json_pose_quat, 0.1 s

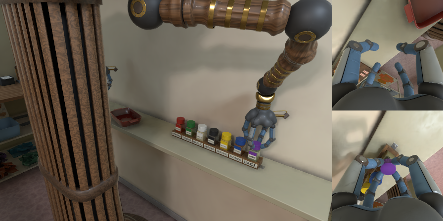R 513 -518 978, 0 0 -100, -99 13 0, 41, tips 0 -28 178, 29 -1 179, 0 33 178, -30 1 178. L 439 594 1034, 1 0 -100, 0 -100 0, 75, tips 0 47 179, 47 0 179, 0 -47 179, -47 0 179. Base. Camera -476 -788 1531, 71 59 -39, 65 -76 1
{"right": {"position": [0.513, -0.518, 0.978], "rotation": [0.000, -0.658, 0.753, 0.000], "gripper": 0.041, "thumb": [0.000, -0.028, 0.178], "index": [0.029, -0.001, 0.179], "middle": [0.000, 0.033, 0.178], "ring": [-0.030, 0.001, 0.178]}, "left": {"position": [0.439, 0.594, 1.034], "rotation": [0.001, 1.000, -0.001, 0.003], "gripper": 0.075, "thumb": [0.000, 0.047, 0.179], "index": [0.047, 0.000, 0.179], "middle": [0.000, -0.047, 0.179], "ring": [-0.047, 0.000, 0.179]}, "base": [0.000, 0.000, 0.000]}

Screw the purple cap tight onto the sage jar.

{"right": {"position": [0.513, -0.519, 0.976], "rotation": [0.000, -0.499, 0.867, 0.000], "gripper": 0.026, "thumb": [0.000, -0.015, 0.172], "index": [0.008, 0.000, 0.169], "middle": [0.000, 0.014, 0.169], "ring": [-0.010, -0.001, 0.169]}, "left": {"position": [0.440, 0.594, 1.034]}}
